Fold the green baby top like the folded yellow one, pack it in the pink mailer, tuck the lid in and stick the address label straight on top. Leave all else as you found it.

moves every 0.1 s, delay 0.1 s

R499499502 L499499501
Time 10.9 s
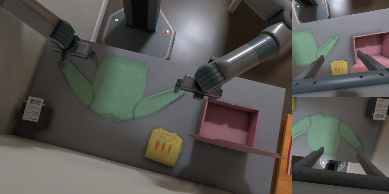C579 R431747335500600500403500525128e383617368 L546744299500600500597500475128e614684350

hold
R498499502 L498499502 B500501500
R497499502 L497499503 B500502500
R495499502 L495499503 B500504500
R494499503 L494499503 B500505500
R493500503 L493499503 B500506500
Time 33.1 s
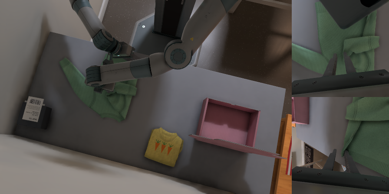C579 R492803351562577484425564519031e411758436 L447804317500600500597500475025e529719335

R481492506 L501492501499500500503
R483492506501500505500 L504488501
R483491506502500510500 L506486501
R485489506503500514500 L509483500
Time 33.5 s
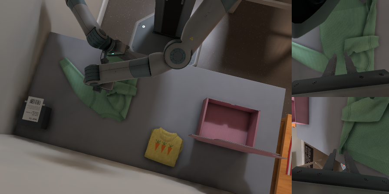C579 R486801352561578484425563519031e406754439 L447802317500600500597500475028e529718334

R484489507504500516500e496496483 L510481500501500500503
R485488508504500516500 L512478500
R486486508504500516500 L513475499e513496488
R487484509504500516500 L516473499
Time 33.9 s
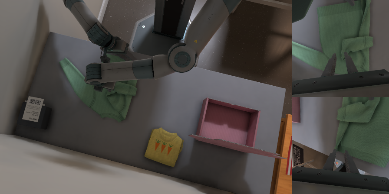C579 R480798354547587488416549522031e404752434 L449796317500600500597500475031e533716330

R488483508504500516500 L516474499
R492487506503500511500 L513481500
R496492503502500506500
L503496501
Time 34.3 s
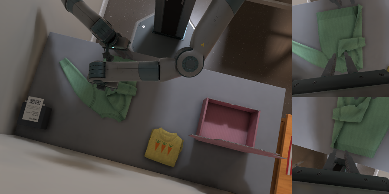C579 R476793357531594491408533523031e404751427 L454788316500600500597500475031e539715325

R500499501
hold
hold
hold
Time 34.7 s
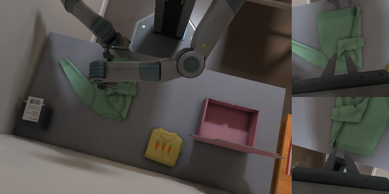C579 R475792357530595492408531524031e404751426 L454788316500600500597500475031e539715325

L502499500 B501502498
R501499501500499500500 L503499500499499500500 B502503495
R501499502500498500500 L504499500500498500500 B503505492
L505499500500497500500 B504507490
R501499502500497500500 L505499500500497500500 B504509488
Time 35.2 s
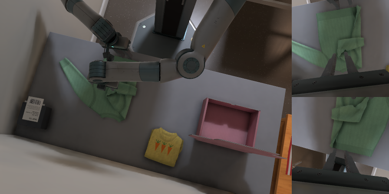C579 R475792357530595492408531524031e405751426 L454787316500600500597500475031e539715323

R502499502500497501500 L506499500500497500500 B505510486
R502499503500496501500 L507499500500496500500 B506511484
R501499504500496500500 L507499501500496500500 B507512482
R501500503500495500500 L508499500500496500500 B507513480
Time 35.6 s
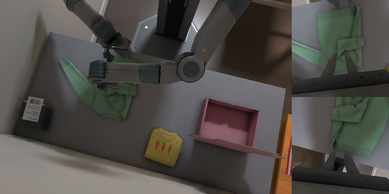C579 R475792357530595492408531524031e407751428 L454787316500600500597500475031e539715320

R501500503500495500500 L508499500500495500500 B508514479
R501499504500495500500 L509499500500495500500 B508515478
R501499504500495500500 L509499500500495500500 B509515478
R501499504500495500500 L510499499500495500500 B508515478
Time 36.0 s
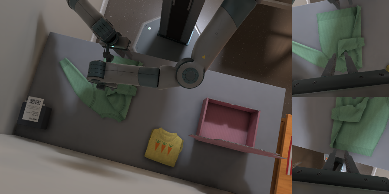C579 R475792357530595492408531524031e410750431 L454787316500600500597500474031e539716314

R501499503500494500500 L509499500500495500500 B509515478
R501499503500494500500 L509499500500495500500 B508514478
R501499503500495500500 L508499501500495500500 B508514479
R501499503500495500500 L508499500500495500500 B507513480
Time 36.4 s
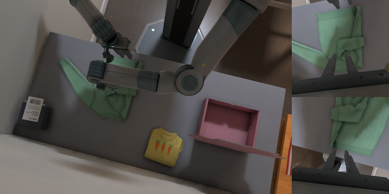C579 R475792357530595492408531524031e414749434 L454787316500600500596500474031e538717308

R501499504500496500500 L508499500500495500500 B507513481
R502499503500496501500 L508499500500495500500 B507512483
R501499503500496500500 L507499500500496500500 B506511485
L506499500500497500500 B505509487
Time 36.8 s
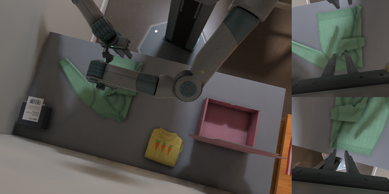C579 R475792357530595492408531525031e417748436 L454788316500600500597500474031e538718303

R501499502500497500500 L505499500500498500500 B504507489
L504499500500498500500 B503505491
R501499502500498500500 B502504494
L503499500 B501502496
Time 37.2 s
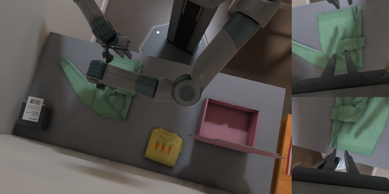C579 R475792357530595492408531524031e419748437 L453788317500600500597500474031e537718299

hold
hold
hold
R486498501501500503500 L506500499500492500500
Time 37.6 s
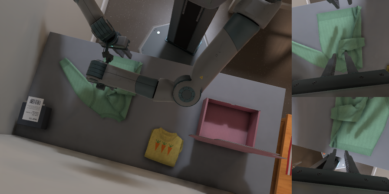C579 R474792358530595492408531524031e419748438 L453788317500600500597500474031e537718299

R471498501502500506500 L511500498500484500500
R458497501502500508500 L515501497500478500500
R455498501502500509500 L516501497500476501500
R455498500502500509500 L517502497500476501500
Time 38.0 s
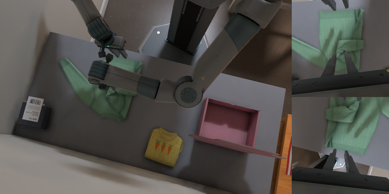C579 R467792358526596493407526525031e417745438 L456788316500600500599500488031e539720298

R456498499502500509500 L518503498500476500505
R458498498503500509500 L518503498500476500500
R459498497503500509500 L519503497500475500505e515515500
R461499495503500509500 L520504498500475500500
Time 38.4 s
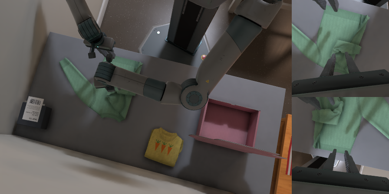C579 R452792358516599496405517525031e412739439 L461789315500600500599500516036e544723296

R463499494502500510500 L522505499500475500504
R464499494502500510500 L523506499500476500500
R466499493502500509500 L524506500500476500505
R468499491 L524506500500476500500
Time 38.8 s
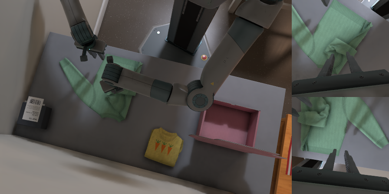C579 R439792356506600499403506525031e409736436 L468791315500600500590500543045e551729296

R470500489501500503503 L524506500500475500504
R472500488 L523508500500475500500
R472502487 L523508501500475500505
R473502486 L521508501500475500500
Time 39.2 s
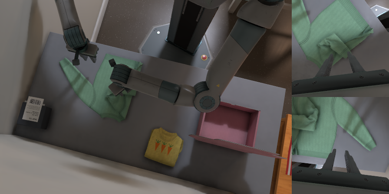C579 R428792352501600501403501525034e407733434 L475793314499600500574500567054e558734296

R474503484 L520508501500476500504e516507499
R475504483 L517509501500476500500e513505499
R475505482499500501503 L515509500500476500505
R476507481 L511509501500475500500
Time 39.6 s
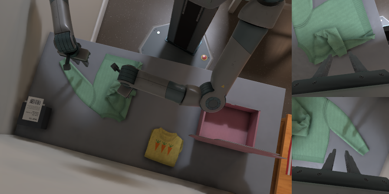C579 R419793347501600500403501525034e406732431 L482796314500600500552500585063e565738296

R477507480 L508510500500477500500
R478507478 L505510501500483500500
R479507478500500501503 L503511500
R480508476 L502511500
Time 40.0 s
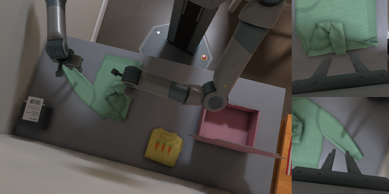C579 R410796340501600500403501525037e406732425 L484800315500600500528500596068e568741298

R482508477 L501511500
R488505483 L501508500
R494502491 L501504501
hold
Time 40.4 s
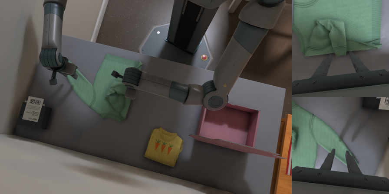C579 R404799333500600500403500525040e408732418 L485804314500600500525500597068e568743299

hold
hold
hold
L501502500500500500494
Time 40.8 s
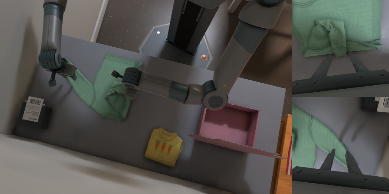C579 R403799332500600500403500525040e408732417 L485804315500600500525500597068e568743300

L502506500500500500488
L502509500
L502509500
L502506500
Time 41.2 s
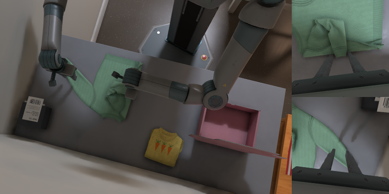C579 R403799332500600500403500525040e408732417 L485806315500600500525500597056e569743300

hold
hold
L501500501500500500490
hold
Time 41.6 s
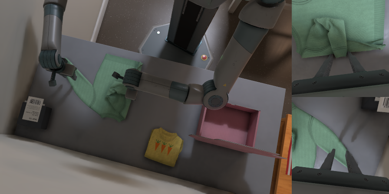C579 R403799332500600500403500525040e408732417 L485808314500600500525500597056e569744300

hold
L501499500
L501499500500500500490
hold
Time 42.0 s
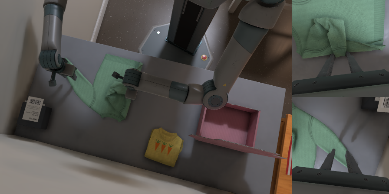C579 R403799332500600500403500525040e408732417 L485808315500600500525500597036e569744300

hold
hold
L501499500500500500492
hold
hold
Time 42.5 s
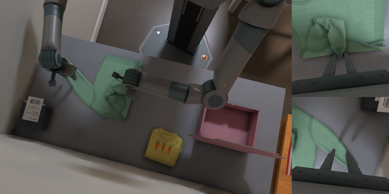C579 R403799332500600500403500525040e408732417 L485808314500600500525500597029e569744300

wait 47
L502499501500500500490
hold
hold
hold
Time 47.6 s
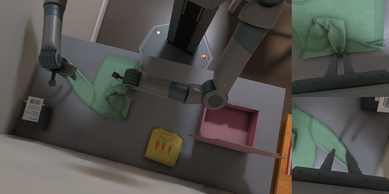C579 R403799332500600500403500525040e408732417 L485808315500600500525500597019e569744300

L501499500500500501491
hold
L501499500500500500495
L501499500500500500500
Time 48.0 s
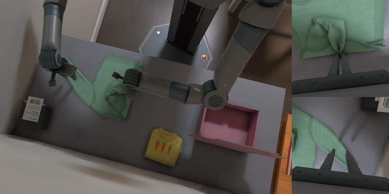C579 R403799332500600500403500525040e408732417 L485808314500600500525500597005e569744300

hold
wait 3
L501495502500498500500
L500490504500496500500
L498487507500495500500
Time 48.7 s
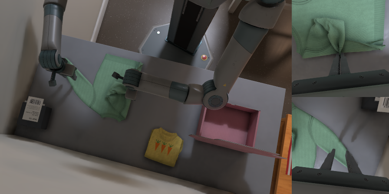C579 R403799332500600500403500525040e408732417 L485807314500600500525500597005e569744300

L498488509500494500500
L497491512500491500500e492499502
L496494514500487500500e491498501
L495496518500485500500e489499503
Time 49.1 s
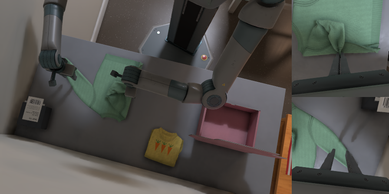C579 R403799332500600500403500525040e408732417 L484804317500600500518500598005e567744301

L494497522500484500500e488498503
L494497524500484500500e487497503
L494498523500484500500e487499505
L494499521500485500500e488502508
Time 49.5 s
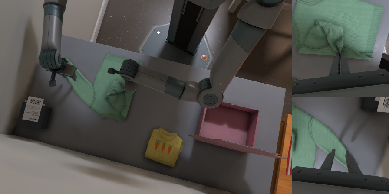C579 R403799332500600500403500525040e408732417 L482803324500600500500500600005e564743302

L494501519500485500500e489501508
L494502516500485500500e489498505
L494504515500485501500e490500506
L494506515500485501500e491504509
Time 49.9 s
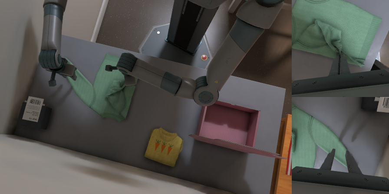C579 R403799332500600500403500525040e408732417 L479803330500600500483500598005e560743304

L494507514500486501500
L496505509500490500500
L498502505
L501500502500498500500
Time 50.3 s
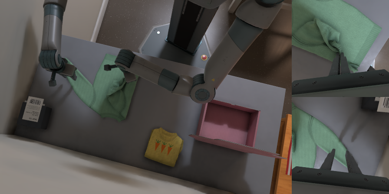C579 R403799332500600500403500525040e408732417 L477806334500600500467500594005e557745307

hold
L502499500
hold
L501499500
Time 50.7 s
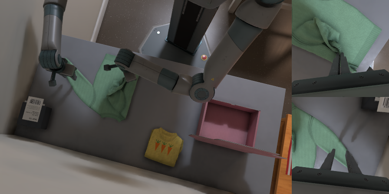C579 R403799332500600500403500525040e408732417 L477806335500600500465500594005e557745308

hold
L501500505500498500500
L501501510500497500500e496498500
L502501512500496500500e495497499
L502501510500496500510e495494497
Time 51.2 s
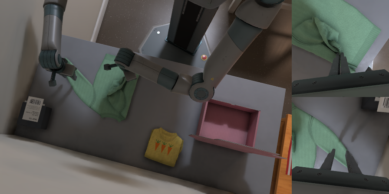C579 R403799332500600500403500525040e408732417 L477806337500600500464500593005e557746308

L502500506500497500506e497496498
L501500503500498500507
L501499501
hold
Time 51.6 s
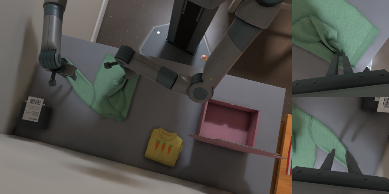C579 R403799332500600500403500525040e408732417 L477807339500600500461500592022e556744307

hold
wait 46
L501499501500500500510
L501498501
hold
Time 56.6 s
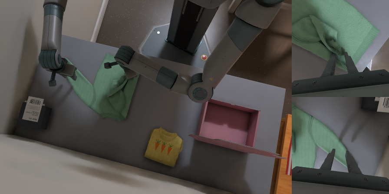C579 R403799332500600500403500525040e408732417 L477806339500600500460500592032e556744307

L501498500
L501498500
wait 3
R501499501 L501487501500505501500
R501500501 L501476501500510501500
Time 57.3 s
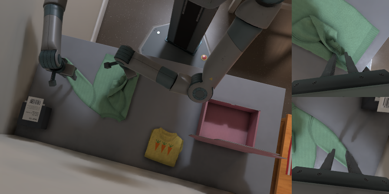C579 R403799332500600500403500525040e408732417 L477806339500600500460500592032e555744307

R502501501 L501471502500514500500
R502502501 L501475504500517500500
L498483506500528500500
R501501501 L494489509500541500500
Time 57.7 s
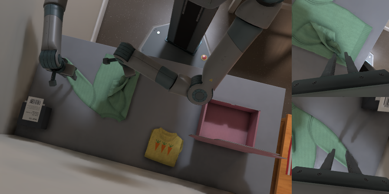C579 R403800332500600500403500525040e408732417 L477798339500600500473500596032e554740304

R501501501 L489494512500551500500
R501502501 L484496515500555499500
L479497519500555500500
R501501501 L475497521500556500500
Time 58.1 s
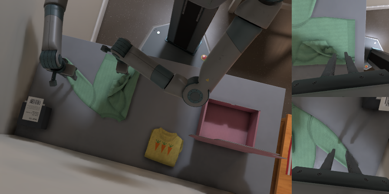C579 R403801332500600500403500525040e408733417 L473796342500600500524501597032e547732301

R501501501 L472498523500556500500e464478512
R502501501 L471498524500556500500e463479515
R502501501 L471498525501556500500e464480518
R502501501 L471499524501555500500e466480519
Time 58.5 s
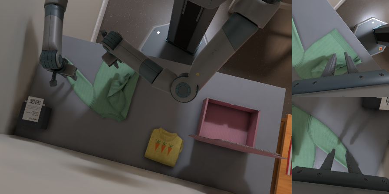C579 R403802332500600500403500525040e408733417 L464796350500600499578500563032e535724304

R501501501 L471503522500550500500
R501502501 L471509522500544501500
L471516522500540501500
R502501500 L472521521500536501500
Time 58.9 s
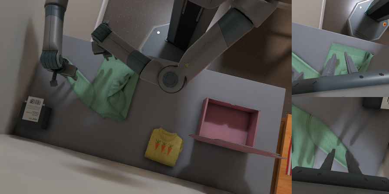C579 R403802333500600500403500525040e408733418 L454797357501600500600499508032e524718311

R502500500 L480517515500525501500
L490509508500513501500
hold
L501499500500501500500
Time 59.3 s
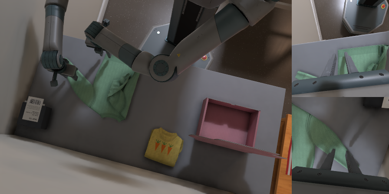C579 R403803333500600500403500525040e408733418 L446803363500600500597500475032e517718320

hold
hold
hold
R501503501 L502503500
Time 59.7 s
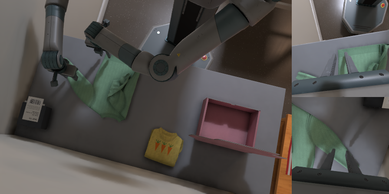C579 R403803332500600500403500525040e409733417 L446803363500600500597500475032e517718320

R501507501 L502507500
R501511500 L502511499
R501511500 L502512500
R501511500 L502512500
